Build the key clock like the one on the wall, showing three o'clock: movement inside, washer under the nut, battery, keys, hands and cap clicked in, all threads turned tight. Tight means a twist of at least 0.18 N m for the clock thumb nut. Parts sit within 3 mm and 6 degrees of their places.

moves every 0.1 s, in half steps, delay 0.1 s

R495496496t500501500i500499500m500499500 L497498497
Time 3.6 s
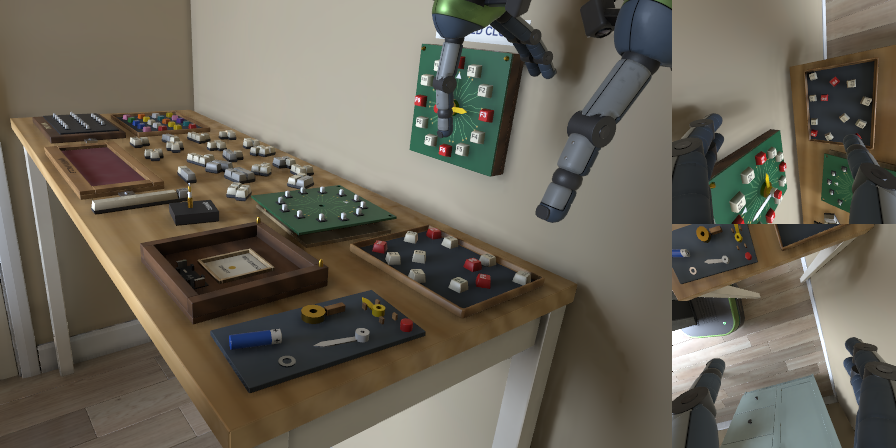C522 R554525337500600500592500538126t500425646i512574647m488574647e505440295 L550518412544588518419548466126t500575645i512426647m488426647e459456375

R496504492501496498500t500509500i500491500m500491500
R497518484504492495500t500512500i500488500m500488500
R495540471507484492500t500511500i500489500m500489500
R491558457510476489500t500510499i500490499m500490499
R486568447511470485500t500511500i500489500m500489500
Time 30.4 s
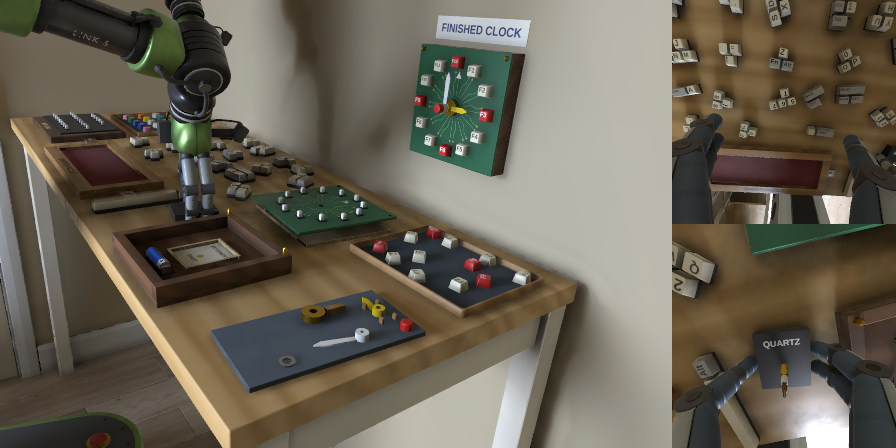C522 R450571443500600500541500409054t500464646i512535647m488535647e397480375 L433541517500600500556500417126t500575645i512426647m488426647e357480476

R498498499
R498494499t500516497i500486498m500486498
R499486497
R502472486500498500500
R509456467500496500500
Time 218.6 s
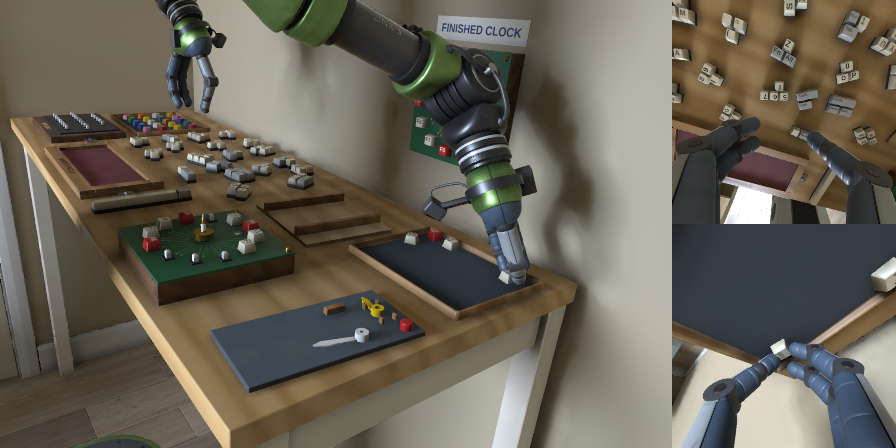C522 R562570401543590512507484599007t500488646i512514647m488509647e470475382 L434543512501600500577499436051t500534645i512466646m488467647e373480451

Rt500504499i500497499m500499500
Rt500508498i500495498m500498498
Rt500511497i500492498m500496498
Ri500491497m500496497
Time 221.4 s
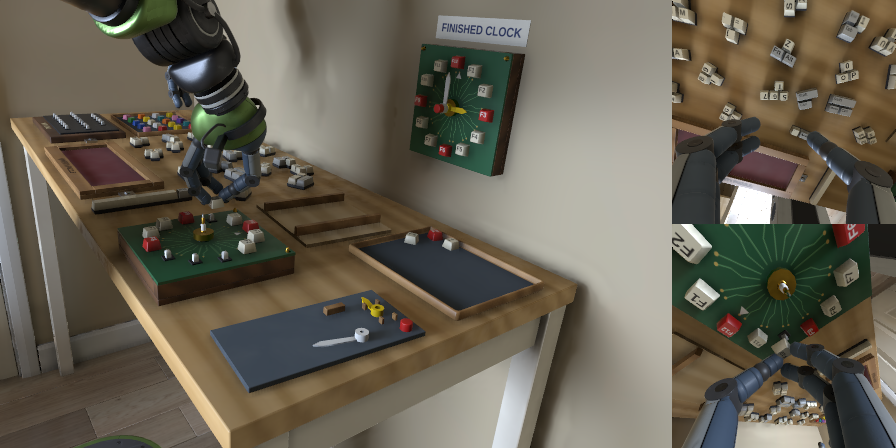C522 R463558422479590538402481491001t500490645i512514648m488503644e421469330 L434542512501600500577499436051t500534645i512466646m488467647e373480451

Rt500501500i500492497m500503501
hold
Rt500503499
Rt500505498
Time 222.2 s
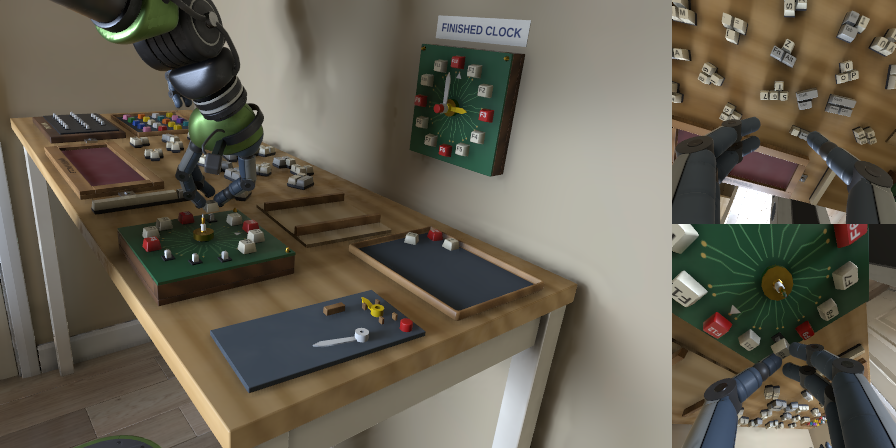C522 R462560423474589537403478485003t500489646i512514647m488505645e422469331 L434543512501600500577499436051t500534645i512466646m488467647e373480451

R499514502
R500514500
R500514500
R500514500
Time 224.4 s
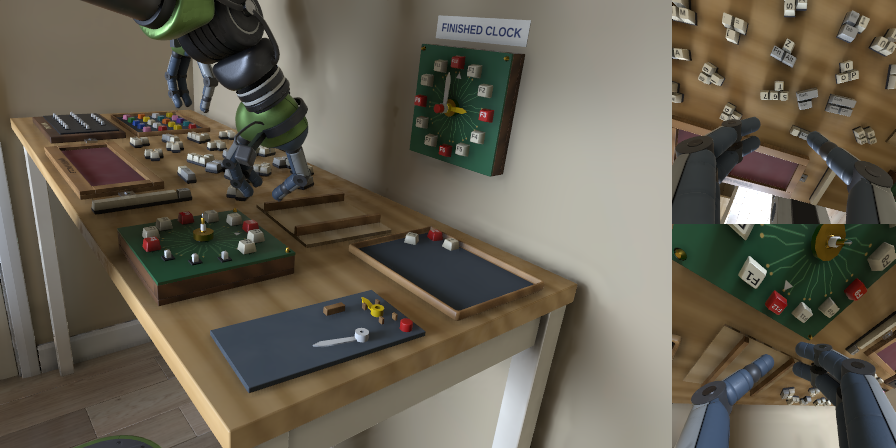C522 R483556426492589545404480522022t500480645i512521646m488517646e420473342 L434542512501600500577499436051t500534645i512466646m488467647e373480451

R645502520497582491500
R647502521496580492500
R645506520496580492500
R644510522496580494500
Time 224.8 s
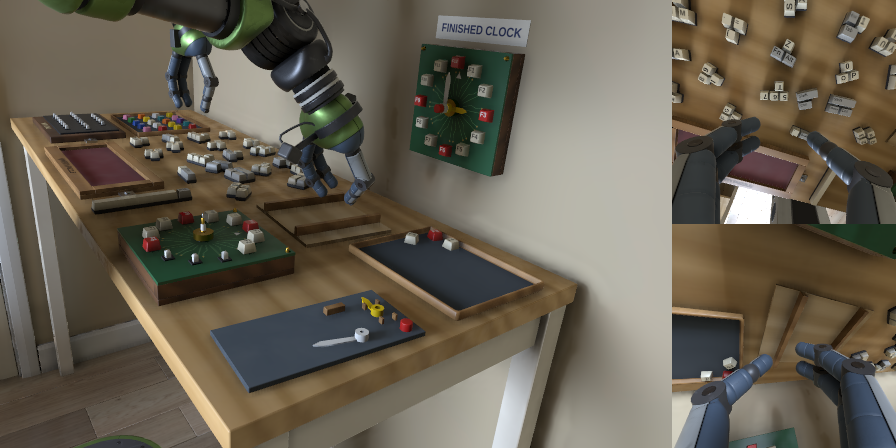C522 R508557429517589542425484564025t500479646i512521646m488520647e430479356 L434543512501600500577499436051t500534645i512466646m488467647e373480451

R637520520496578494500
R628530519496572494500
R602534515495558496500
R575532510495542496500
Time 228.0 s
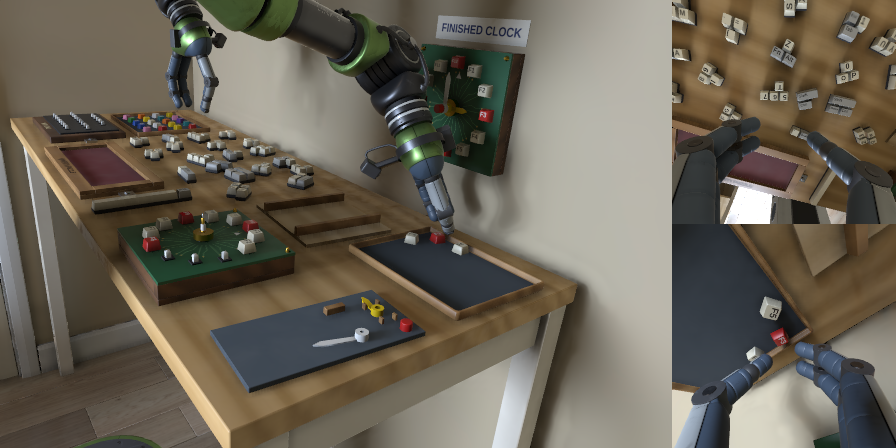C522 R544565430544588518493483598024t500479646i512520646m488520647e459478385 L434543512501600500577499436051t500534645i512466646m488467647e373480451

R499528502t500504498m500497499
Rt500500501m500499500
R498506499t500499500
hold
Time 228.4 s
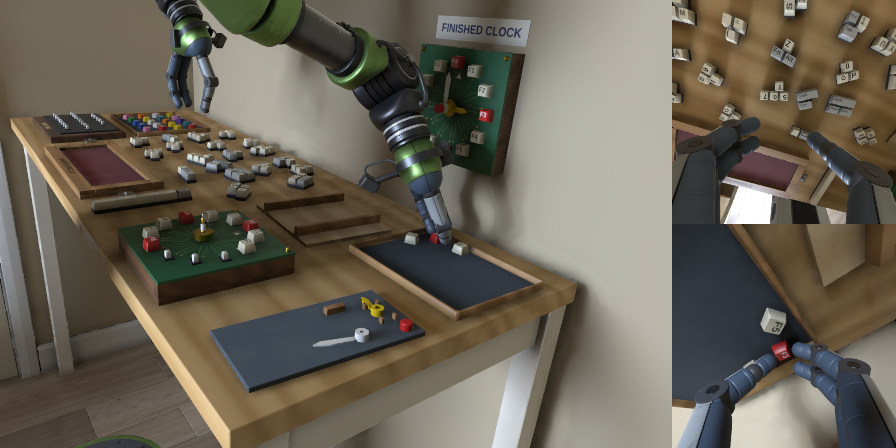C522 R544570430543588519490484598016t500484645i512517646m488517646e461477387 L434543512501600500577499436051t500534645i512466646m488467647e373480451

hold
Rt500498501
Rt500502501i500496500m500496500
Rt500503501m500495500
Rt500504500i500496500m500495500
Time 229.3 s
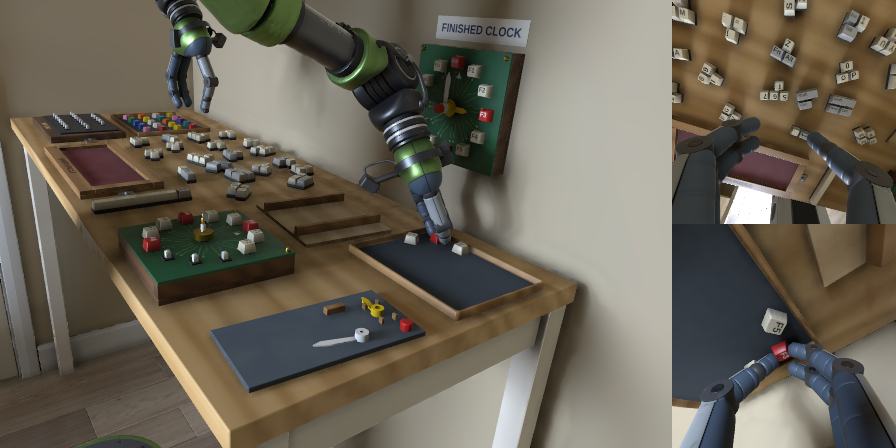C522 R544570430543588519490484598008t500486646i512513647m488510647e461477387 L434543512501600500577499436051t500534645i512466646m488467647e373480451

Rt500503498i500498499m500499499
Rt500507498i500494499m500498499
Rt500510497i500492498m500497498
Rt500510497i500491498m500496498
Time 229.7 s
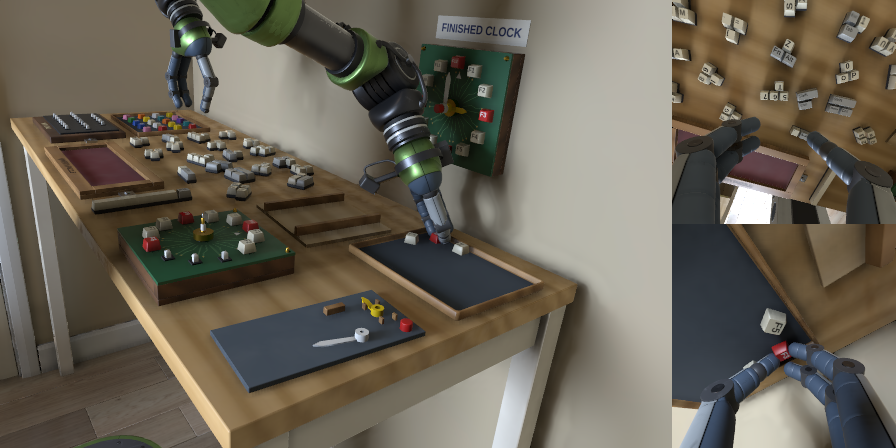C522 R544570430543588519490484598005t500487645i512513647m488507646e461477387 L434543512501600500577499436051t500534645i512466646m488467647e373480451

R499496497i500492497
R497490497t500507497
R484478491500508500500i500490496
R466464482502518501500t500503499i500491497m500501501
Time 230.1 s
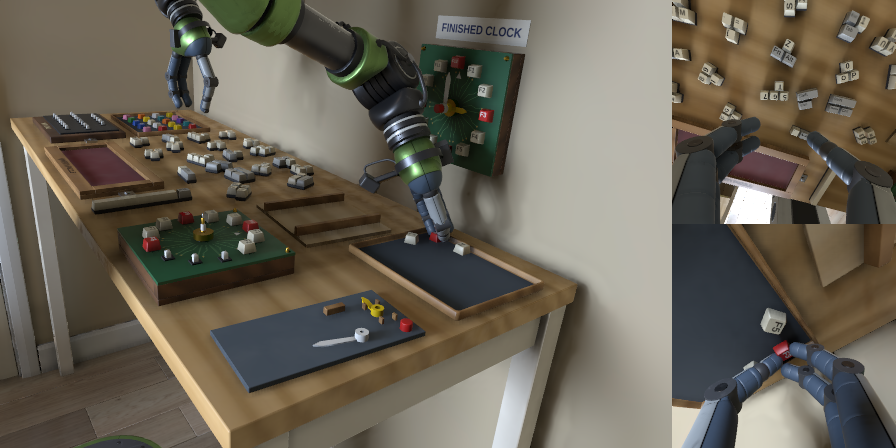C522 R544570430543588519490483598001t500490645i512514647m488503644e461477386 L434543512501600500577499436051t500534645i512466646m488467647e373480451

R435456466502538501500t500501499i500493497m500503501
R408452453503554499500
R385462441502568501500t500503499i500492497
R375472433502576501500t500505499m500499500
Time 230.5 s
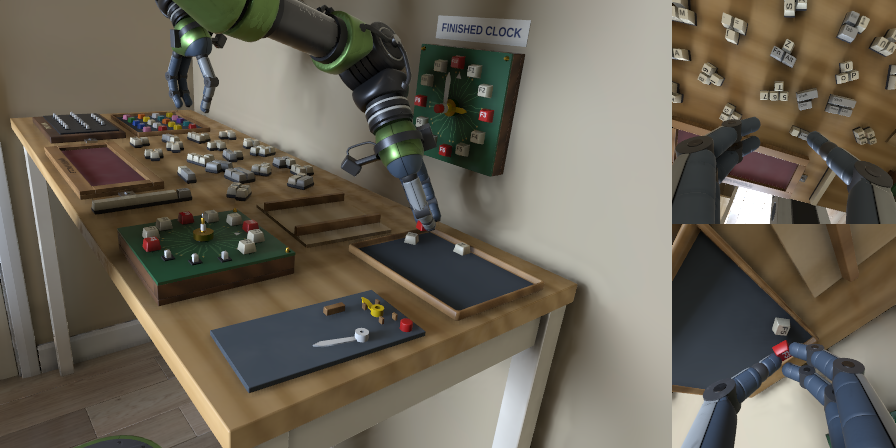C522 R536563425546588512508482598004t500488645i512514647m488505645e453479380 L434543512501600500577499436051t500534645i512466646m488467647e373480451

R370486430504580501500t500506498i500492497
R368492429504582501500t500507497i500491497m500498499
R366496428504582499500t500507497i500490497m500498499
R366496428506582496500m500498499
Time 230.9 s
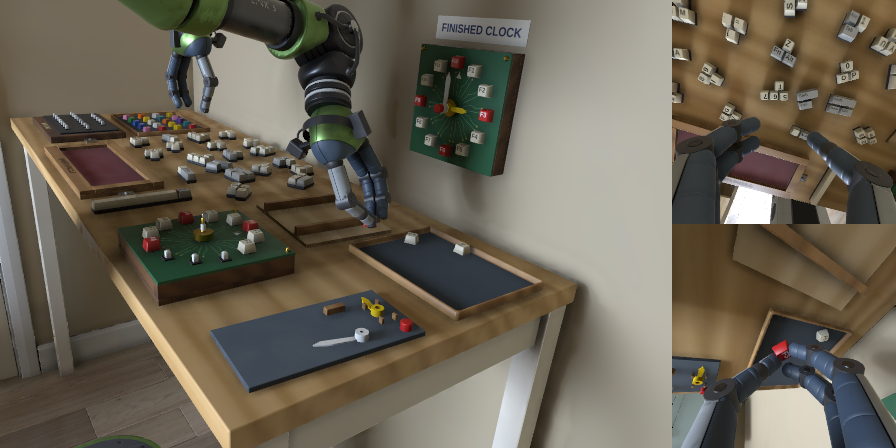C522 R514560414547588493550480584003t500489645i512514647m488504645e443480371 L434543512501600500577499436051t500534645i512466646m488467647e373480451

R366496428506582496500i500489496
R368496427507582498500
R371494430506580502500
R380494435503576503500
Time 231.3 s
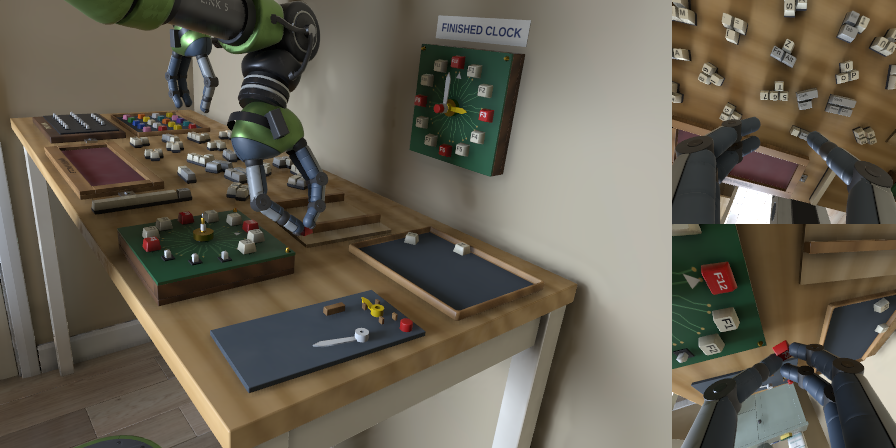C522 R494559403542587476580477556002t500490645i512514647m488503644e434479359 L434543512501600500577499436051t500534645i512466646m488467647e373480451

R404498447501560504500
R430502462498544506500
R463504479499524504500
R484502491499512504500t500503499i500491496m500502501
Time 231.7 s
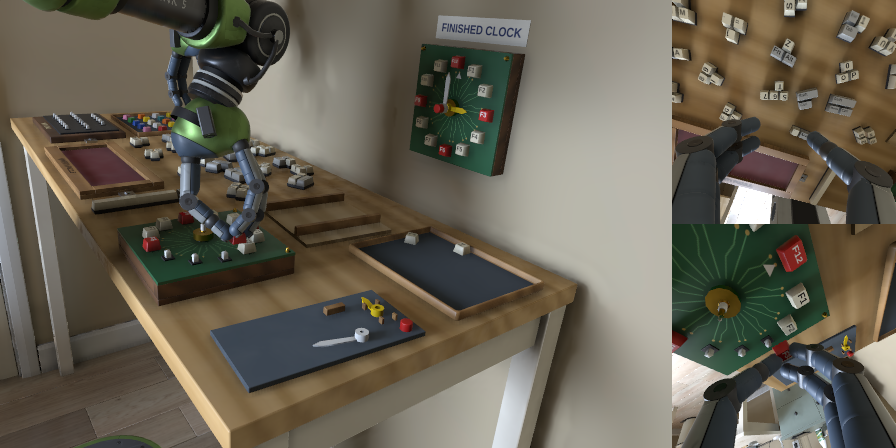C522 R473558392527588462596477516002t500490645i512514647m488503644e428477349 L434542511501600500577499436051t500534645i512466646m488467647e373480451

Rt500501500i500492497m500503501
hold
Rt500503499i500493498
R498500499501498498500t500505498
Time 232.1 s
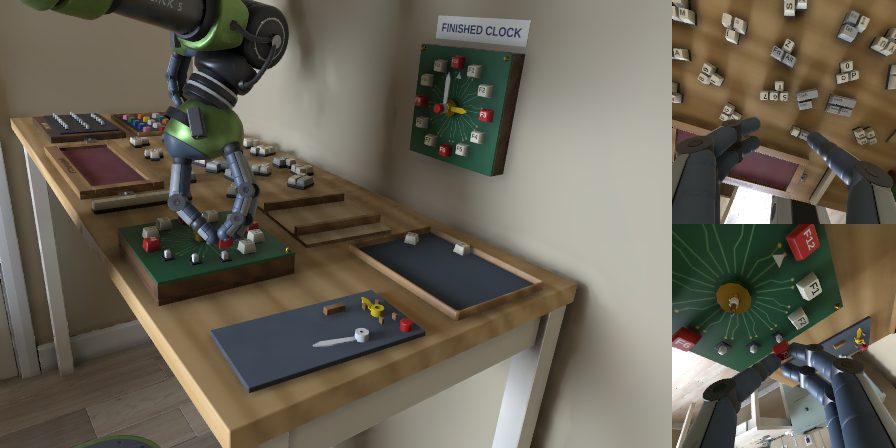C522 R471559391524589460597479511004t500488646i512513647m488505645e427477349 L434543512501600500577499436051t500534645i512466646m488467647e373480451

R497502501499486496500i500493497m500499500
R497504501496474492500
R497506501496474492500i500492497
R498506499
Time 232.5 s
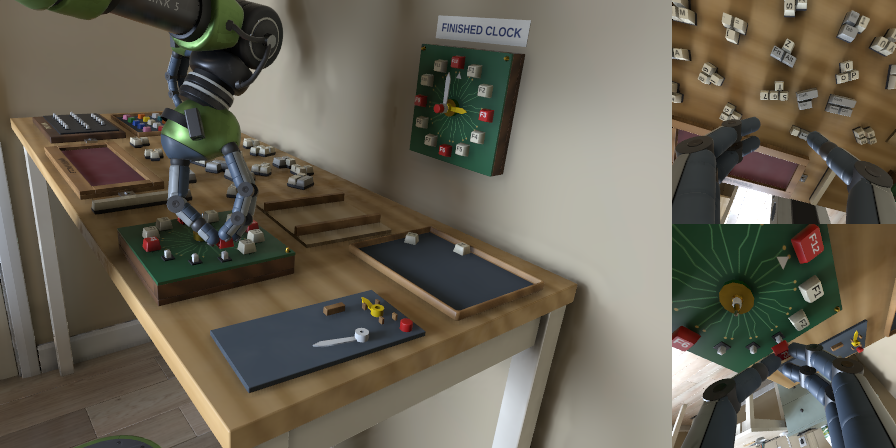C522 R471559391528588461596477518004t500488646i512513647m488505645e428477348 L434543512501600500577499436051t500534645i512466646m488467647e373480451

R498510499
R498512499
R500514500
R500514500
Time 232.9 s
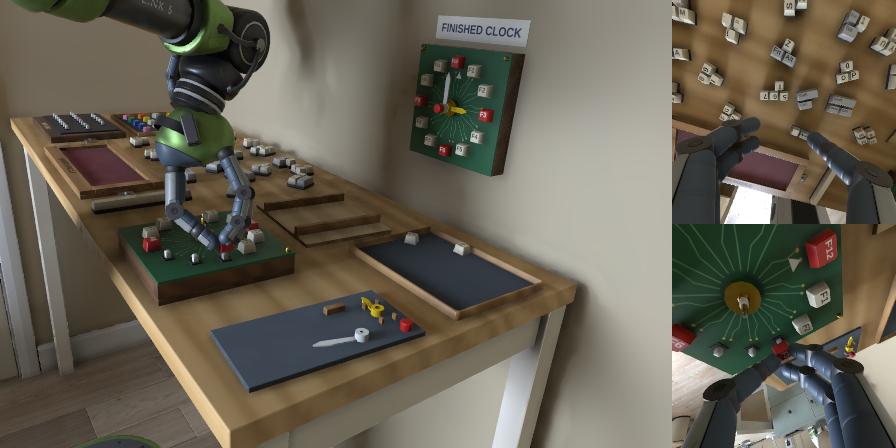C522 R471560391533587462594475524003t500488646i512513647m488504645e429476347 L434543512501600500577499436051t500534645i512466646m488467647e373480451

R500514500
R498514499
R498514499
R498512499
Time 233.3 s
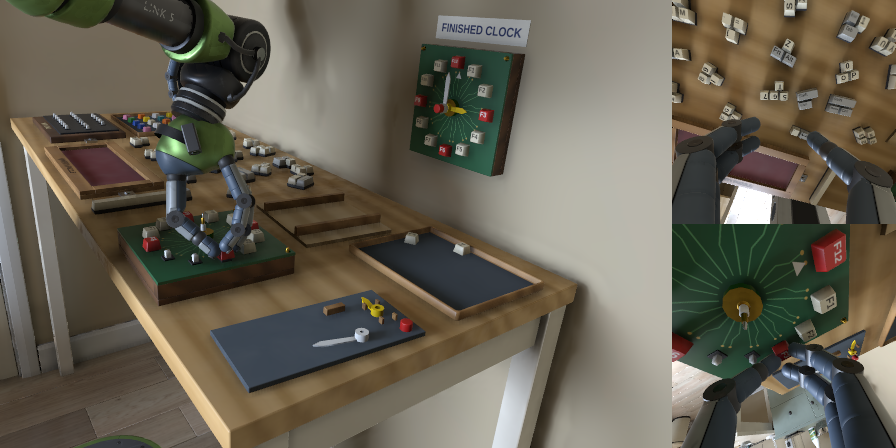C522 R471563391532587462594475524003t500488646i512513647m488504645e430477348 L434543512501600500577499436051t500534645i512466646m488467647e373480451

Rt500506498i500491496m500499499
Rt500507498i500489496m500498499
Rt500507498i500487495m500497499
Rt500508497i500486495m500497499
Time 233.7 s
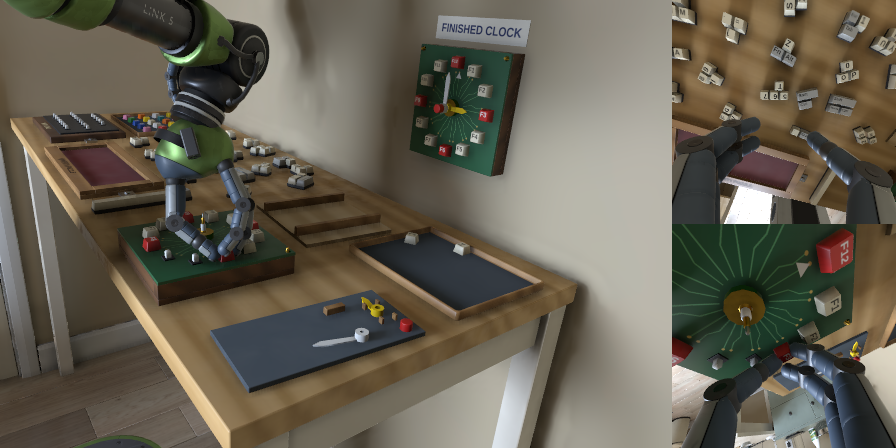C522 R471564391533587462594475524002t500490645i512514647m488503644e430477348 L434543511501600500577499436051t500534645i512466646m488467647e373480451

Rt500509496i500485494m500497498
Rt500507497i500488496m500498499
R500494500t500502499i500496499m500501500
R502480501502498501500t500499500i500501500m500502501
R513464504503492499500t500498500i500502500m500504501
R528452509504484495500t500497500i500504500m500505501
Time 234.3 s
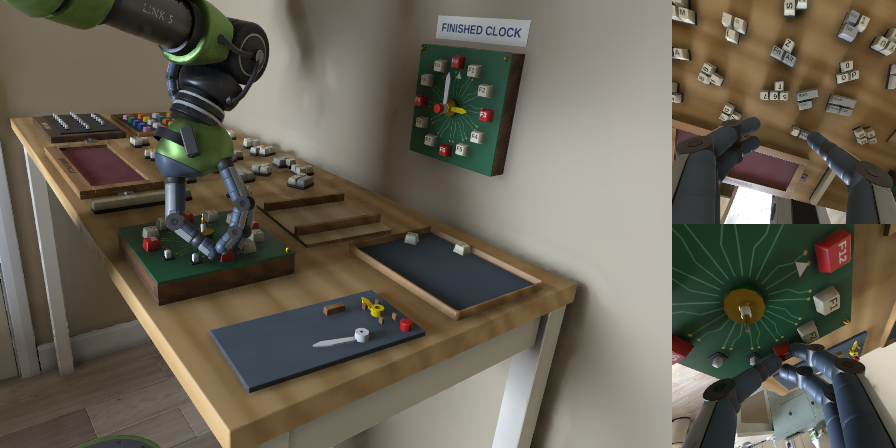C522 R471564391533587462594475524002t500489645i512514647m488501643e430477348 L434543511501600500577499436051t500534645i512466646m488467647e373480451

R560450522503466491500t500494500i500506500m500508501
R592454533503448491500t500489501i500510500m500516502
R622466545498432493500i500506500m500515502
R639480552494424498500t500493500m500512501
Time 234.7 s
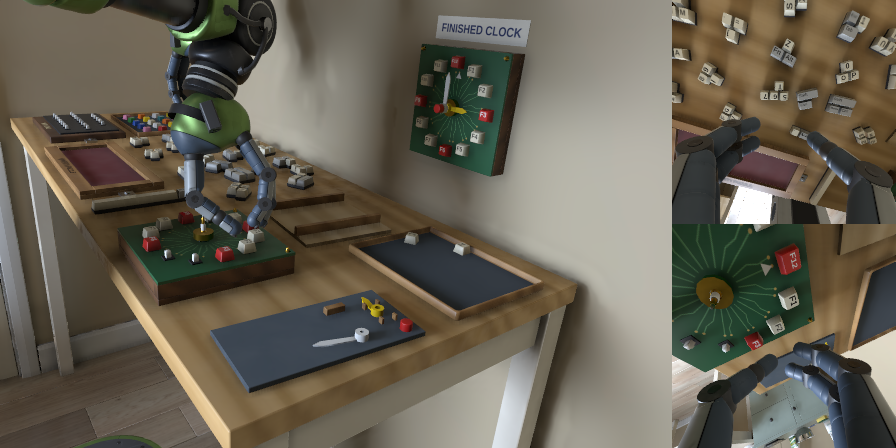C522 R480555395541586471587471539015t500483645i512520647m488510645e429477348 L434542512501600500577499436051t500534645i512466646m488467647e373480451

R646492555489420503500
R652500557487418506500
R653504555487416508500m500502501
R653508555489416507500
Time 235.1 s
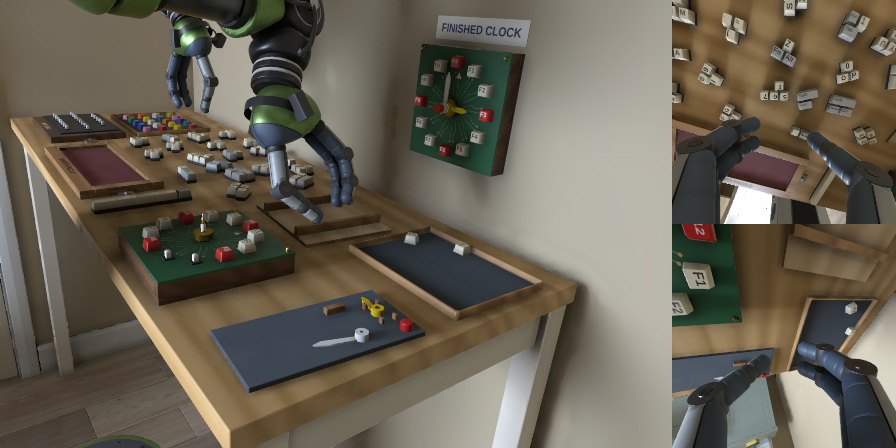C522 R504553404550586489561474575029t500476645i512523647m488522646e434479360 L434543512501600500577499436051t500534645i512466646m488467647e373480451

R651512554491416503500
R649520553493418502500
R639532550494422500500
R627544544496430499500
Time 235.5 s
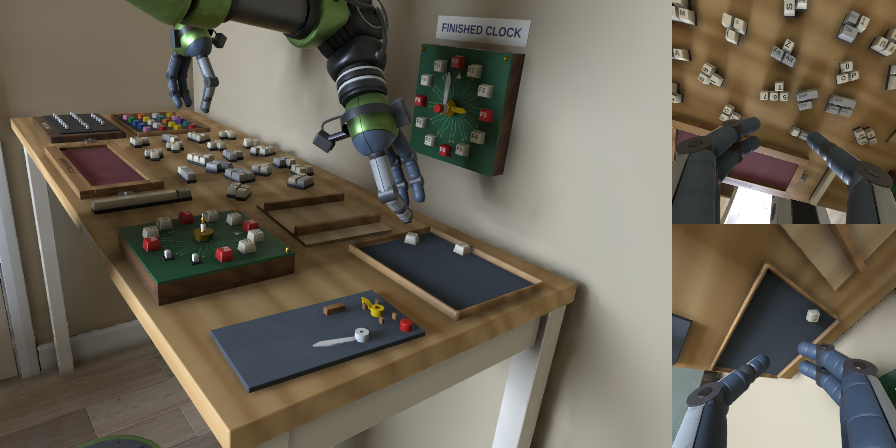C522 R531555414547588508519481596030t500476645i512523647m488523647e445480372 L434543512501600500577499436051t500534645i512466646m488467647e373480451

R596548534497446497500
R564544523499464497500
R532530513501480498500
hold
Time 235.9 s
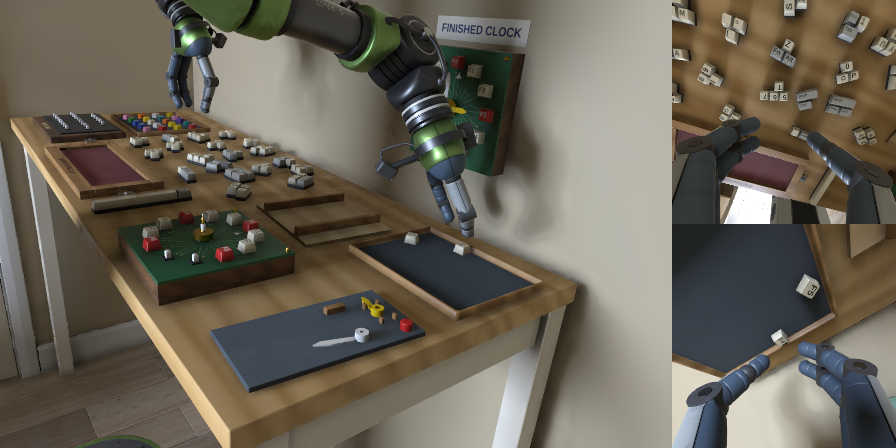C522 R549563421542588521485483597030t500476645i512523647m488523647e457479380 L435543512501600500577499436051t500534645i512466646m488467647e373480451

hold
hold
hold
R503506499500482500500t500504501i500495500m500495500
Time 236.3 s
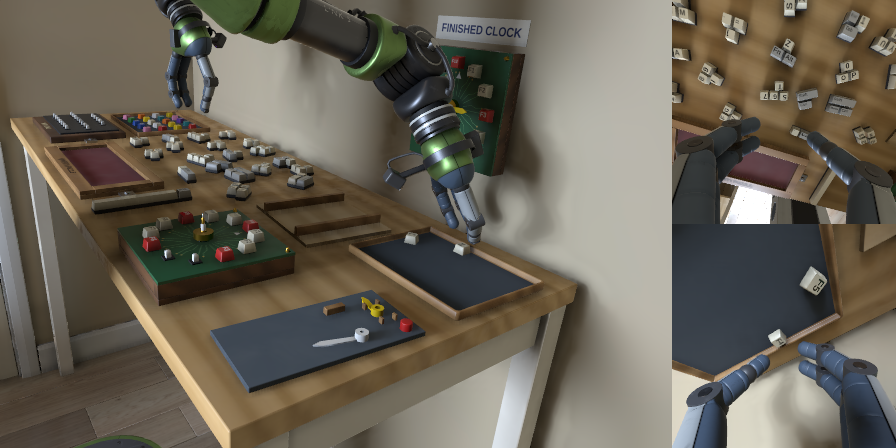C522 R551565421541588524481483597030t500476645i512523647m488523647e458478381 L434543512501600500577499436051t500534645i512466646m488467647e373480451

R505514497500468500500i500494500m500494500
R504520495498468499500t500505500
R501522496t500503499i500497499m500497499
R499522497t500508497i500494498m500494498
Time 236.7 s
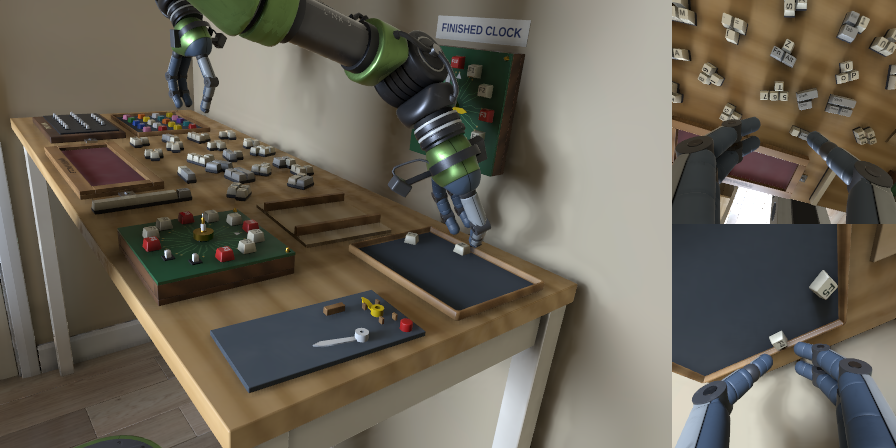C522 R551567421537588529468483593022t500480646i512519647m488518647e458479380 L435543512501600500577499436051t500534645i512466646m488467647e373480451

R498522499t500501500i500499500m500499500
hold
R500506500
hold
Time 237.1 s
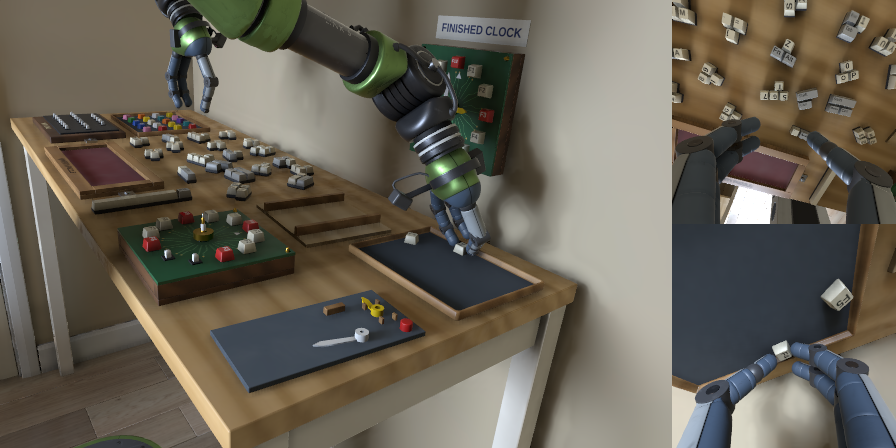C522 R551570421537588529466484593016t500483645i512516646m488516646e460478381 L434543512501600500577499436051t500534645i512466646m488467647e373480451

Rm500501500
Rt500498501
Rt500503501i500495500m500495500
Rt500504501
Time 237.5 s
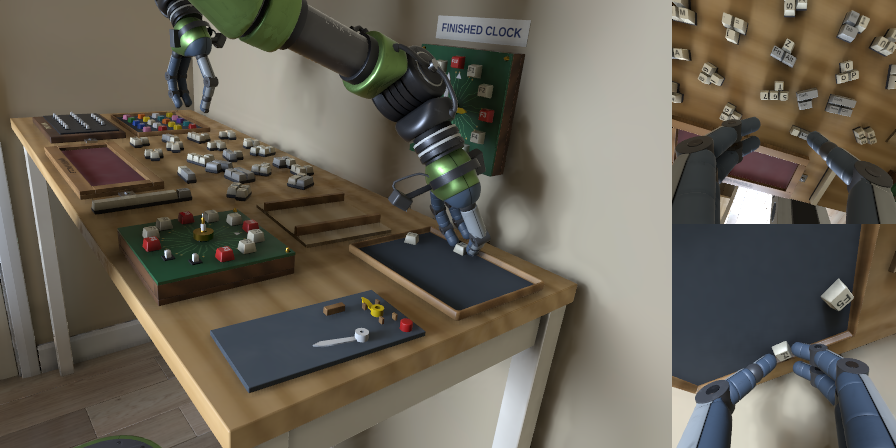C522 R551570421537588529466484593016t500483645i512517647m488517647e460478381 L434543512501600500577499436051t500534645i512466646m488467647e373480451

Rt500504500i500494500m500495500
R498502499t500506500i500494500m500494500
Rt500501500i500499500m500495500
Rm500495500
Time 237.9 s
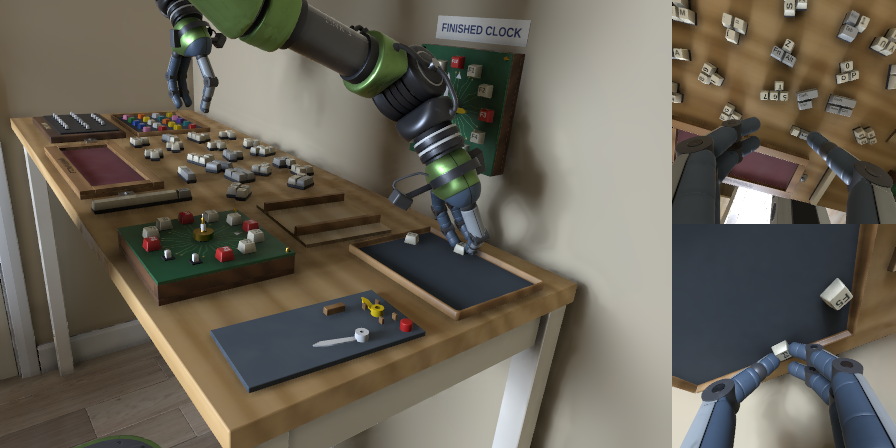C522 R551570421537588529466484593008t500487646i512513647m488510647e460478381 L434543512501600500577499436051t500534645i512466646m488467647e373480451

Rt500503499i500497499m500499500
Rt500506498i500495499m500498499
Rt500509497i500492498m500496498
Rt500510496i500490497m500495497
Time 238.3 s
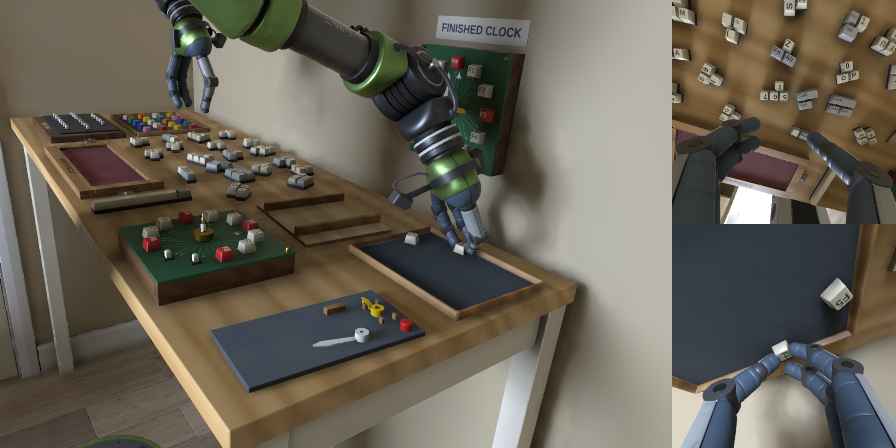C522 R551570421537588529466484592005t500488646i512513647m488507646e460478381 L434543512501600500577499436051t500534645i512466646m488467647e373480451

hold
R498498499
R496490499
R487476494500506500500
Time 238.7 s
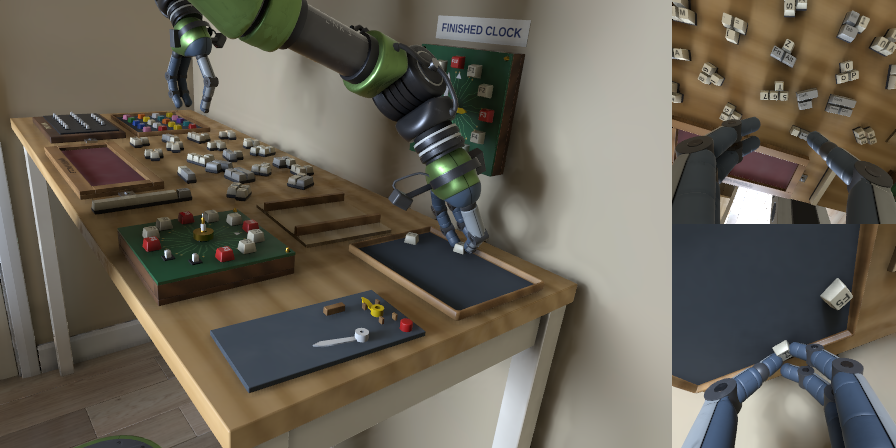C522 R551570421537588529466484593001t500490645i512514648m488503644e460478381 L434543512501600500577499436051t500534645i512466646m488467647e373480451

R472462489502516501500t500504498i500490496m500501501
R440452478502534501500t500502500i500491497m500503502
R408450467502552501500
R379454458502568501500t500503499
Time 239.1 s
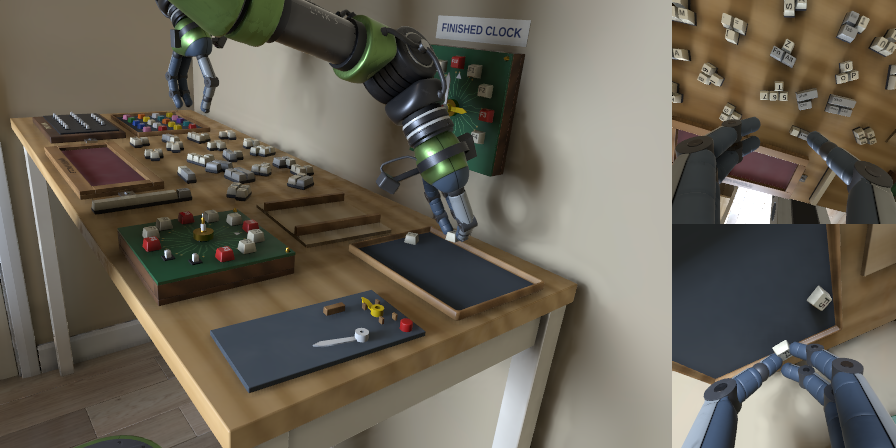C522 R546564419540588525477483596003t500489646i512514648m488504645e454479378 L435543512500600500577499436051t500534645i512466646m488467647e373480451

R365464451502576501500t500506498i500491497m500500499
R357476449502582501500t500507497m500498499
R356488446504584501500t500507497i500490496
R356492446504586501500t500508496m500498499
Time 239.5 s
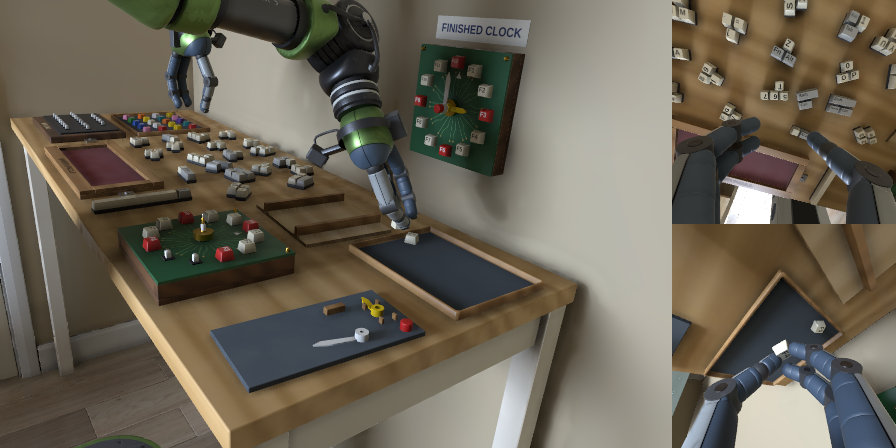C522 R526558412547588509515482597003t500489646i512513648m488505645e441480369 L434543512501600500577499436051t500534645i512466646m488467647e373480451

R354496445504586499500i500488495m500498499
R354494445507586498500t500507497
R354496445507584498500
R354496443507584498500
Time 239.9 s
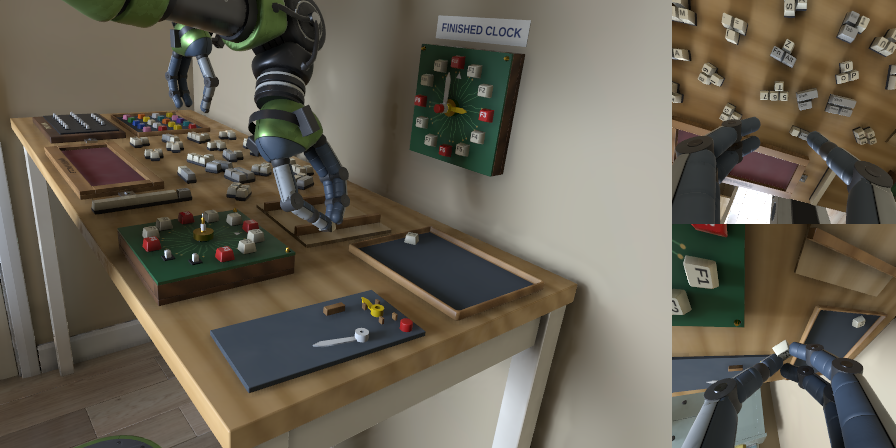C522 R498557402547587486564478573001t500490645i512514648m488502644e434479359 L435543512501600500577499436051t500534645i512466646m488467647e373480451

R356498444506584500500
R362500446505582504500
R373504452503576505500
R403510464500560506500
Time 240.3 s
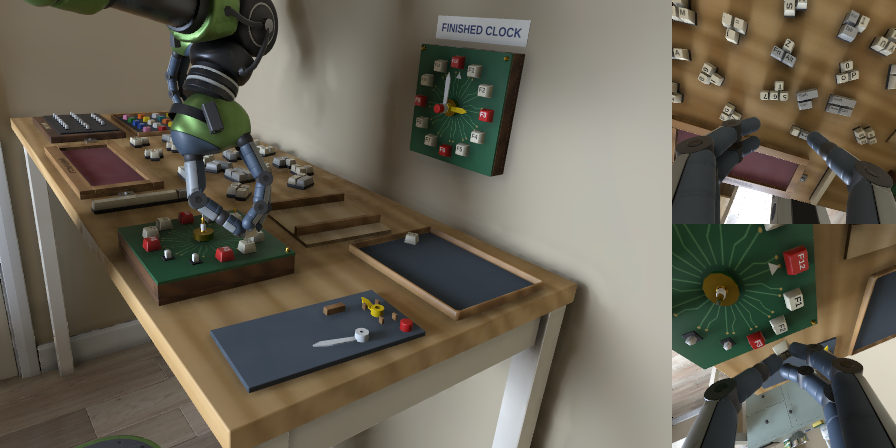C522 R474557392536588468591475534001t500490645i512514648m488502644e428477347 L434543512501600500577499436051t500534645i512466646m488467647e373480451

R435514474498540506500
R466512487498522506500
Rt500503499i500490496m500502501
R494502498t500501500i500492497m500503502
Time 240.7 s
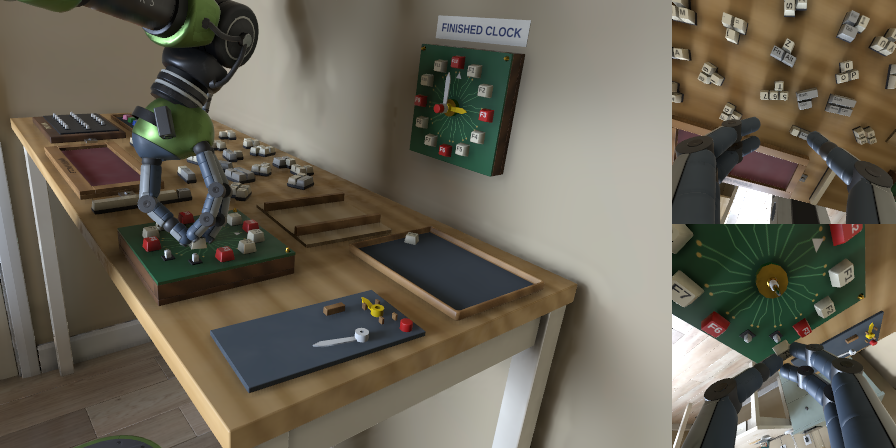C522 R463558388525588460597478513001t500490645i512514648m488502644e427475342 L434542511501600500577499436051t500534645i512466646m488467647e373480451

R498500499t500502500i500491497
Ri500492497m500502501
R498500499501498498500t500505499i500492497
R498502499503488492500t500506497m500499499
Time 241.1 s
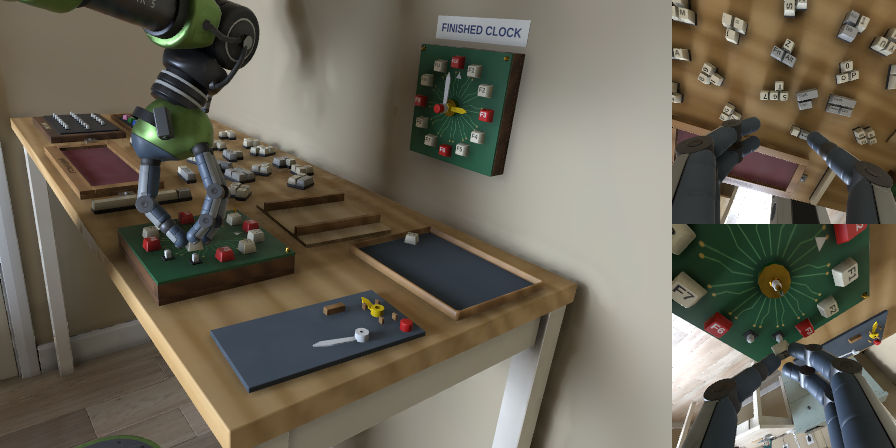C522 R463559388524588460597479512004t500488646i512513647m488505646e427475342 L434543512501600500577499436051t500534645i512466646m488467647e373480451

R496506499503478484500i500492496
R496508499502478486500
R496508499i500491497
R498510499
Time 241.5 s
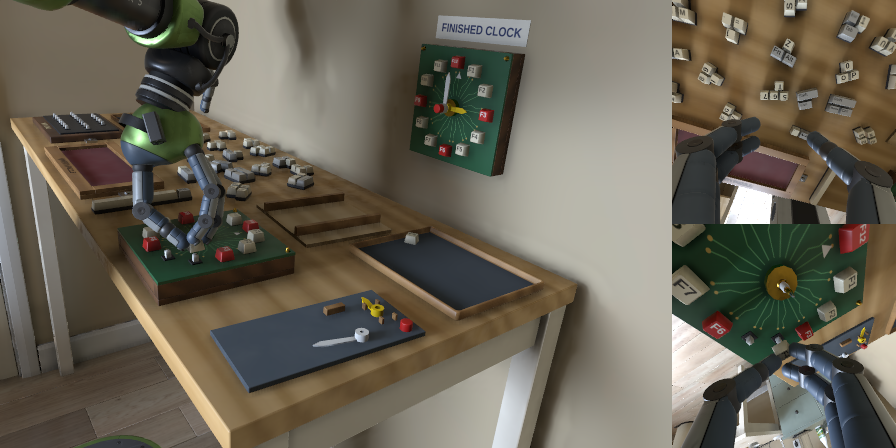C522 R463560388534587464593472522003t500489645i512513647m488504645e429474339 L434543512501600500577499436051t500534645i512466646m488467647e373480451

R498512499
R500514500
R500514500
R498516499
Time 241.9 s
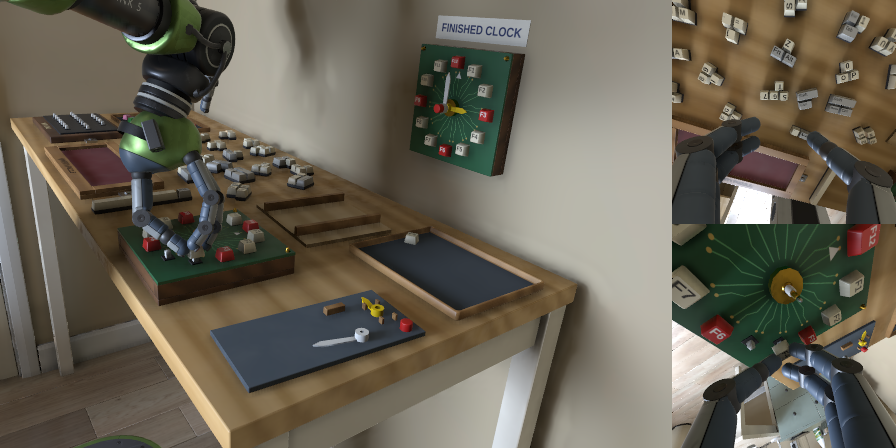C522 R463562388535587464593472523003t500489645i512513648m488504645e430474339 L434543512501600500577499436051t500534645i512466646m488467647e373480451

R498514499
R498514499
R500512500t500505499i500489496
Rt500505499i500488495m500498500
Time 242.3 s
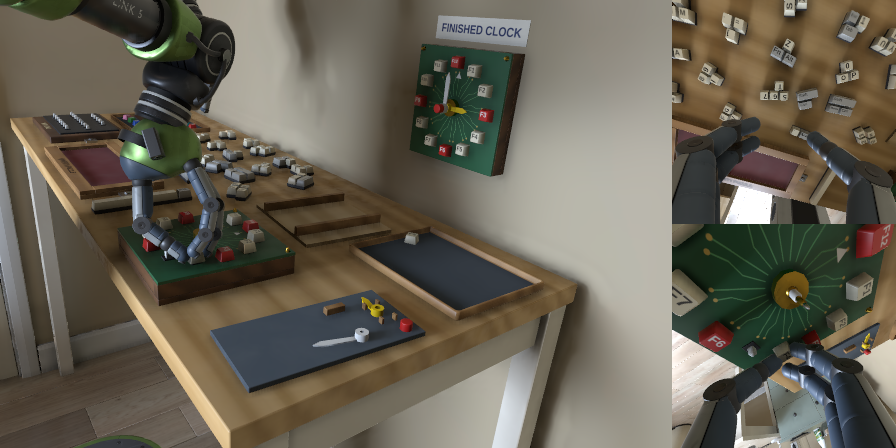C522 R463564388535587464593472522002t500489645i512514648m488504645e430474339 L434542512501600500577499436051t500534645i512466646m488467647e373480451

Rt500506498i500486494m500498499
Rt500507498i500484494m500497499
Rt500508497i500483493m500497498
Rt500509497i500482493m500496498
R501504498t500507498i500486495m500498499
R501494498t500502499i500495498m500500501
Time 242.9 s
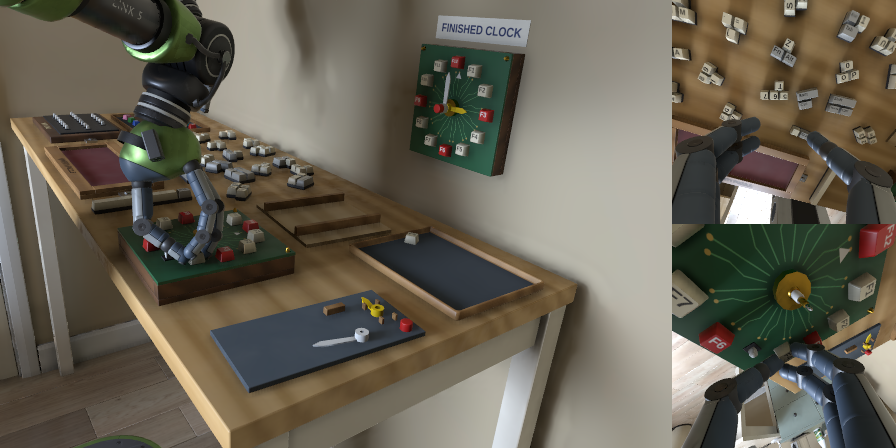C522 R462564388535587464593472522000t500491645i512515647m488501643e430474340 L434543511501600500577499436051t500534645i512466646m488467647e373480451

R503482499500498500500t500499500i500501500m500502501
R511466506500492500500t500498500i500502500m500503501
R525452513502480501500t500497500i500504500m500505500
R553448530506454502500t500496500i500505500m500505500
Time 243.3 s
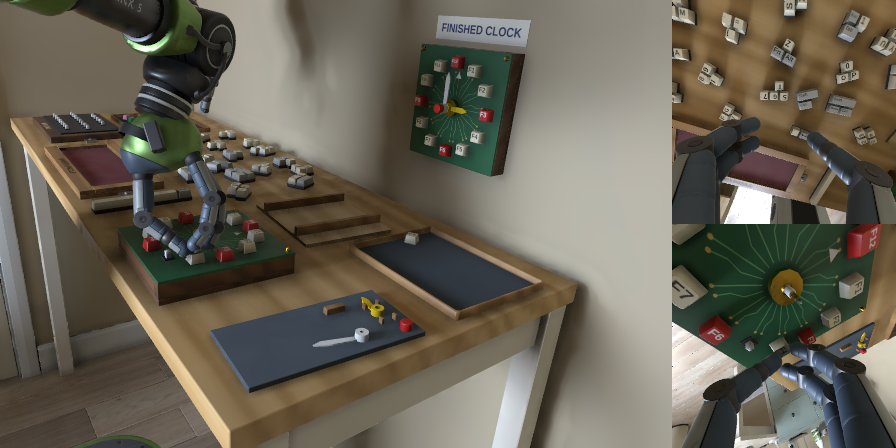C522 R463562388535587465593472524003t500489645i512515647m488503644e430474339 L434543512501600500577499436051t500534645i512466646m488467647e373480451

R582452544507430504500t500488500i500510499m500516501
R609464559506408508500i500506499m500516502
R625476569502398513500i500503500m500514502
R635490576496390518500
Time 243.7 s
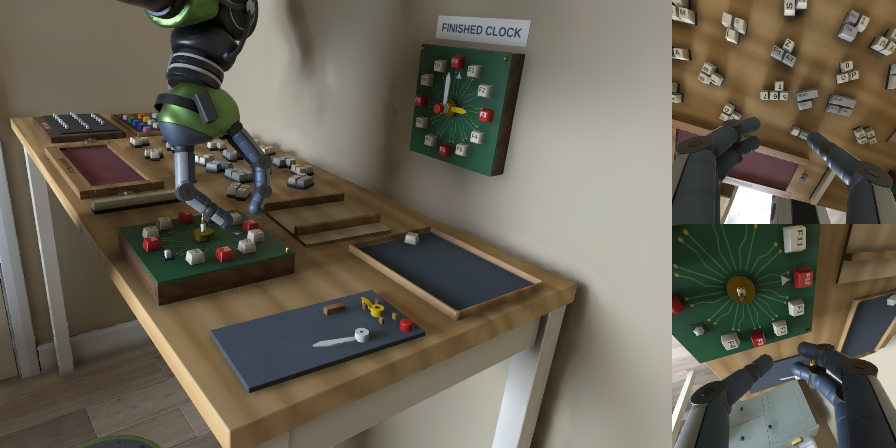C522 R478553397543589486576473559025t500478645i512524647m488518646e428475342 L434542511501600500577499436051t500534645i512466646m488467647e373480451

R639498577491388520500i500499500
R641504576489386520500
R641506576488386517500m500501500
R639510576487386513500
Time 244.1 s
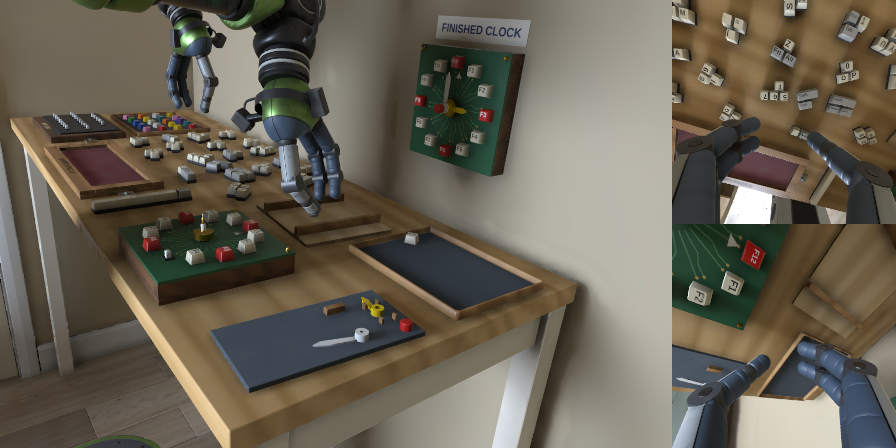C522 R499553409534594506534481592029t500477645i512523647m488522647e431479357 L434543512501600500577499436051t500534645i512466646m488467647e373480451

R637516575486388510500
R630528572485394508500
R617538566486406504500
R589544550489428501500
